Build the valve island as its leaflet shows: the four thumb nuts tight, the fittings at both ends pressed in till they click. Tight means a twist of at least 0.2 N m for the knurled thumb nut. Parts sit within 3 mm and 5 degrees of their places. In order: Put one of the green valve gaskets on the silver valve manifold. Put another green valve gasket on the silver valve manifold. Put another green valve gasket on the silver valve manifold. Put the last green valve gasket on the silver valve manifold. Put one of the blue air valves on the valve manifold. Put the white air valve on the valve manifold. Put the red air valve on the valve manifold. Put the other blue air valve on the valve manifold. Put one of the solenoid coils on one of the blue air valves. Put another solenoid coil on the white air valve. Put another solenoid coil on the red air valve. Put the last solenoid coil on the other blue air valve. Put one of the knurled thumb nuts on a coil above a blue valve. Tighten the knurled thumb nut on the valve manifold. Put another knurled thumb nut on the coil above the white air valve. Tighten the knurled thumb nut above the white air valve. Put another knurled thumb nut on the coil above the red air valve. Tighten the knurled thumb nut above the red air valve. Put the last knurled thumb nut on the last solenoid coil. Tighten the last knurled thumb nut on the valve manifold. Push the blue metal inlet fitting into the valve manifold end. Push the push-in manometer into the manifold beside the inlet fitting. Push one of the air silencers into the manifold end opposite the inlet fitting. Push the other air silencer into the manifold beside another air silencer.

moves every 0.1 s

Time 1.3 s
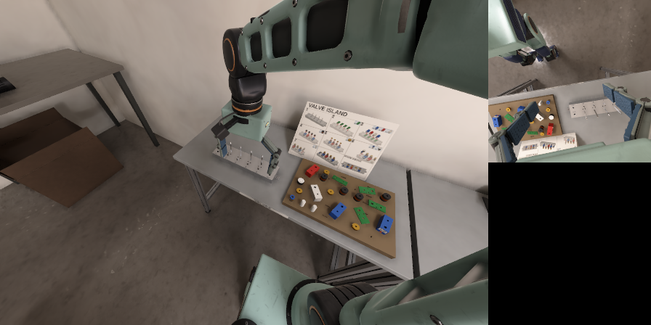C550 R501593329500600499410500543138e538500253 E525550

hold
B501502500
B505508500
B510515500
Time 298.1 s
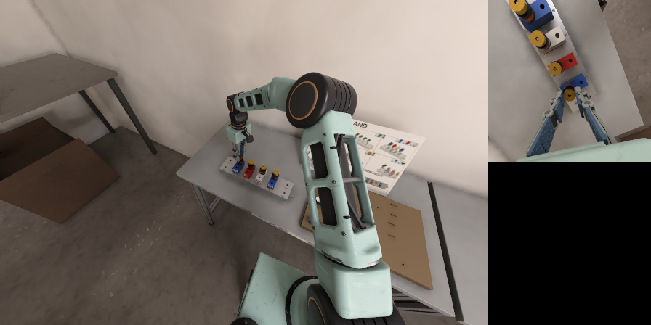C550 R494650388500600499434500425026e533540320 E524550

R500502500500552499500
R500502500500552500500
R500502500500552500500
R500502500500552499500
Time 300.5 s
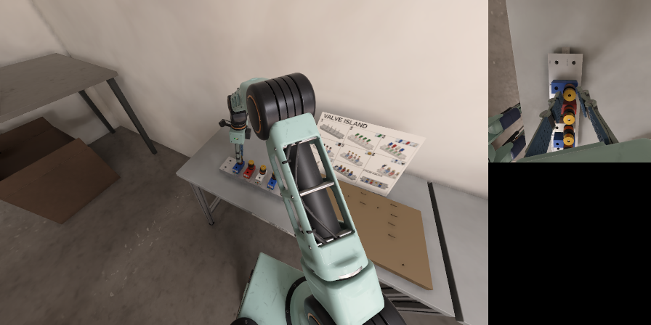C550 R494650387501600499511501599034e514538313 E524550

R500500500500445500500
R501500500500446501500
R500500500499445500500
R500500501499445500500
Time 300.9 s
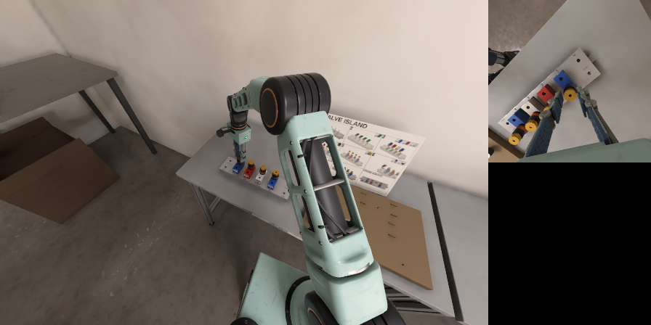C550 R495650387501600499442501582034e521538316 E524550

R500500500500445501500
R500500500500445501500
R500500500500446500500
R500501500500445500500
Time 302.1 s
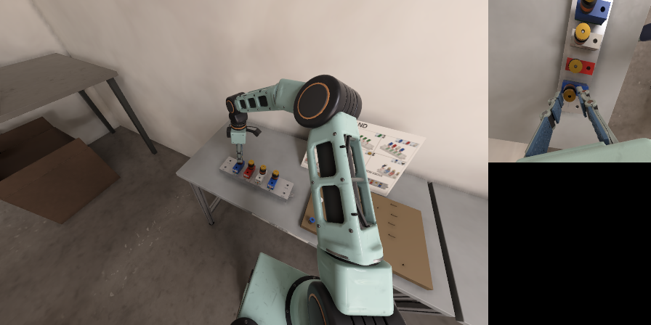C550 R494650387501600499507499400034e539543322 E524550

R500500500500445500500
R500500500500445500500
R500500500500446500500
R500500500499446500500
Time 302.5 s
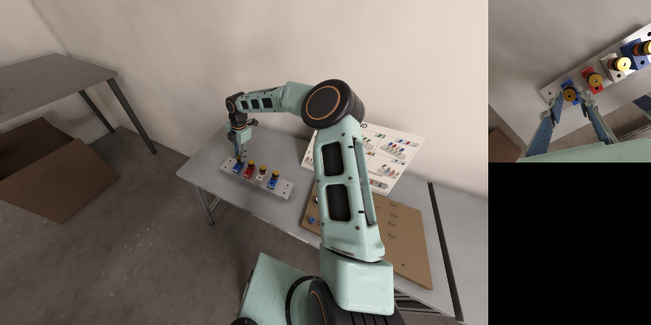C550 R494650387501600499578499438034e544546324 E524550

R500500500499445500500
R500500500500445500500
R500501500500449501500
R500500500500469500500e509508503
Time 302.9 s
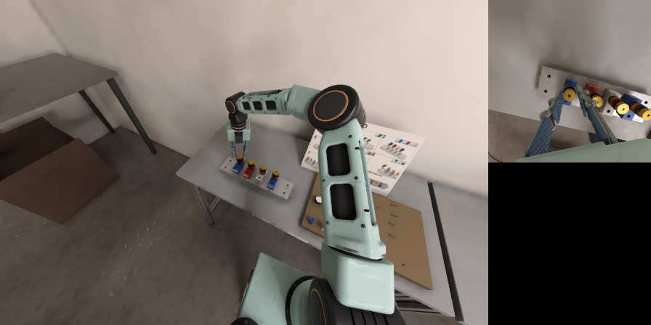C550 R494650387501600499599500513034e548550325 E524550

R501500500500489500500
R500500500
R500500500500500500482
hold
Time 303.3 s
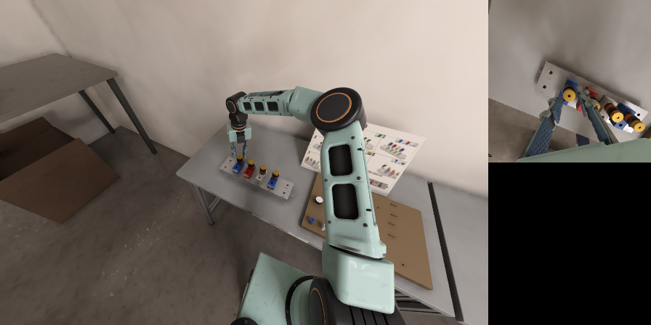C550 R494650387501600499597500523034e550551326 E524550

hold
hold
hold
hold
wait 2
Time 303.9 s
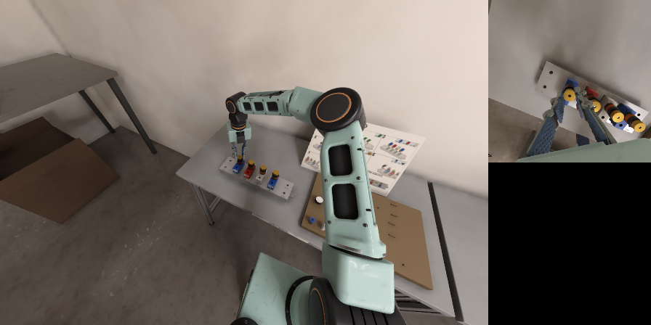C550 R494650387501600499597500523024e550551326 E524550

R501500500500523500500
R501500500500546500500
R501500500500556500500
R501500500500556500500
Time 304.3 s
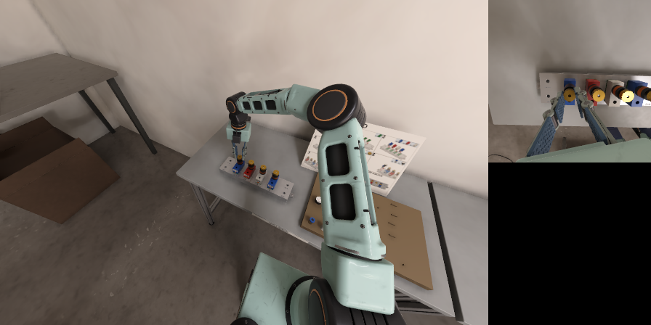C550 R494650387500600499595499470024e547549325 E524550

R501500500500556500500
R501500500500555499500
R501500500500556499500
R501500500501555499500
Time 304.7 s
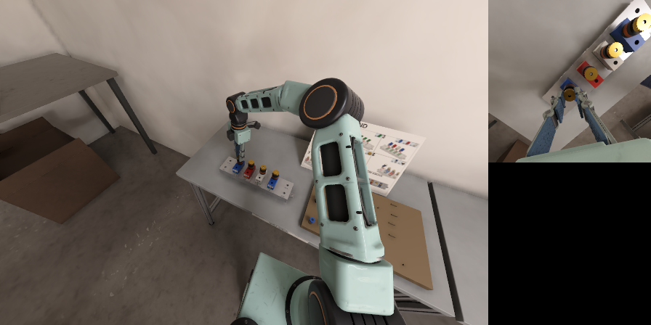C550 R494650387500600499541499409024e542545323 E524550

R501500500500554499500
R500500500500555499500
R500500500500556499500
R500500500500555499500
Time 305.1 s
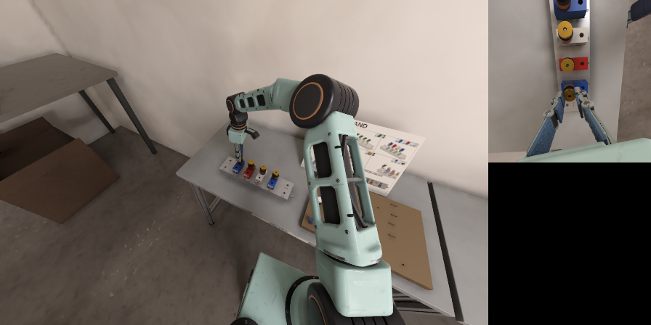C550 R494650387500600499461499408024e536542321 E524550

R500500500501555499500
R500500500500555499500e489496495
R500500500500555499500
R500500500501555499500
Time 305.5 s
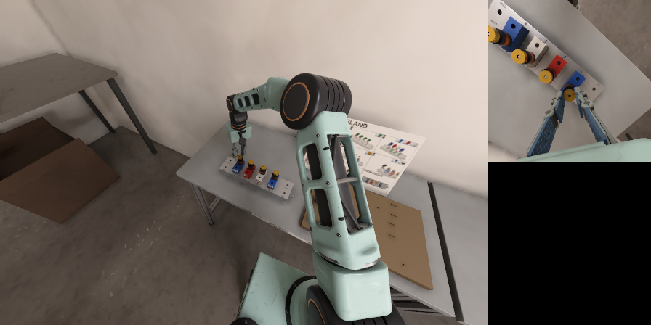C550 R494650387500600499406500466024e530540319 E524550

R500500500501556499500
R500500500500556500500
R500500500500555500500
R500500500500555499500
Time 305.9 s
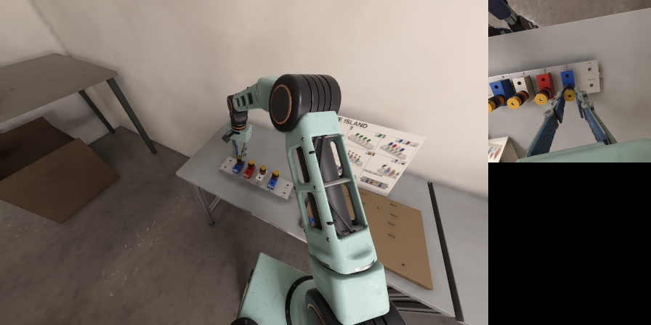C550 R494650387500600499412500547024e524538316 E524550

R500500500500554499500
R500500500500555499500
R500500500500555499500
R500500499500555499500
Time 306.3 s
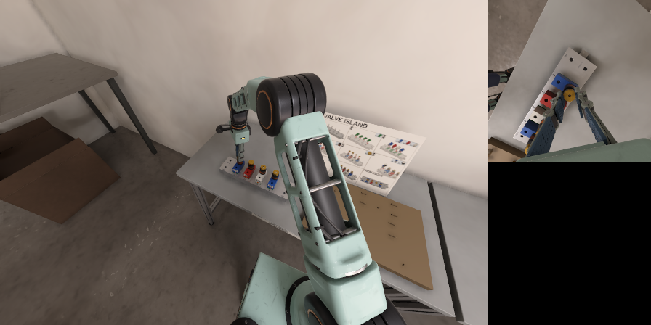C550 R494650388500600499475501597024e517538314 E524550

R500500499500554499500
R500500499500555499500
R500500499500554499500
R500500499500553499500
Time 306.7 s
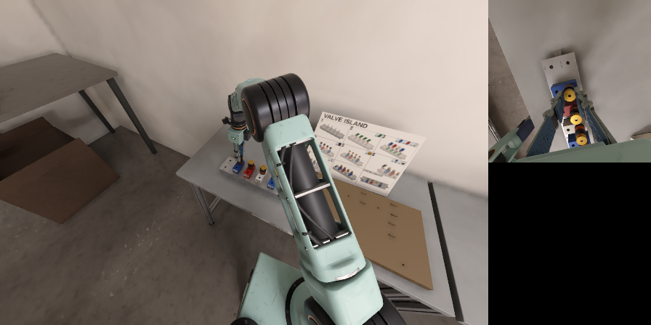C550 R494650387500600499554500584024e511538312 E524550

R500500499500540499500
R500500499500525499515
R500500499500505499510
R500500500500485500500
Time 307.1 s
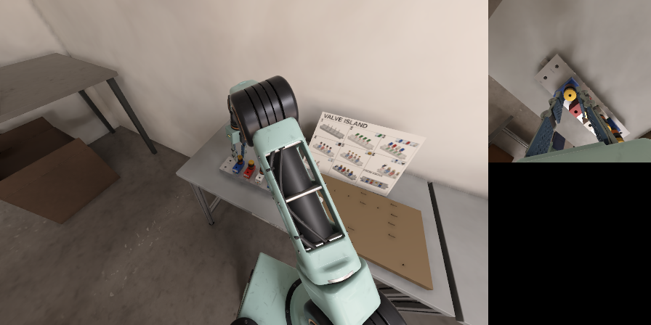C550 R494650387501600499582500557035e508539311 E524550

R501500501500465500500
R501499501500452500500
R500499500500446500500
R500500500500445500500
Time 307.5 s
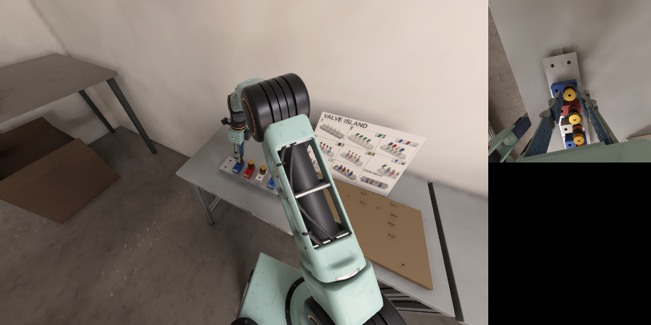C550 R494650387501600500531500595035e513538313 E524550

R500500500499445500500
R500500501499444500500
R500500501500445500500e518500506
R500500500500446500500
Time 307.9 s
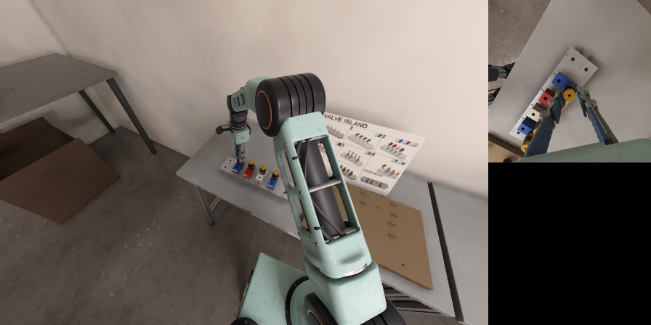C550 R494650387501600499451501587035e519538315 E524550

R500500500499445500500
R500500500499445500500
R500501500499445501500
R500500499500445501500
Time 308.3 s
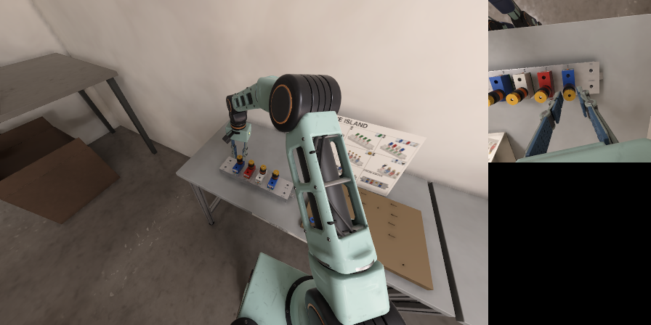C550 R494650388501600499402501521035e526539317 E524550

R500500500500446500500
R500499500500444500500
R500500500499444500500
R501500500499445500500
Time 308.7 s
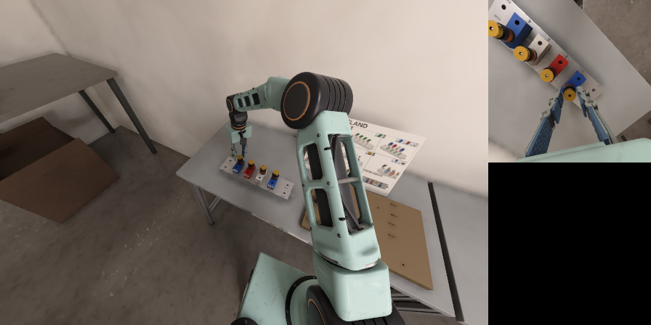C550 R494650387501600499418500442035e532540319 E524550

R500500500500445500500
R500500500500445500500
R500500500500444500500
R500501501499445500500
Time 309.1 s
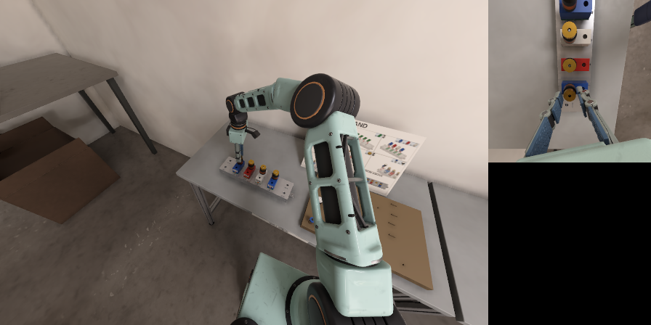C550 R494650387501600500487500401035e537542321 E524550

R500501500499444500500e515510507
R500500500500445500500
R501500500500446500500
R500500500500445500500
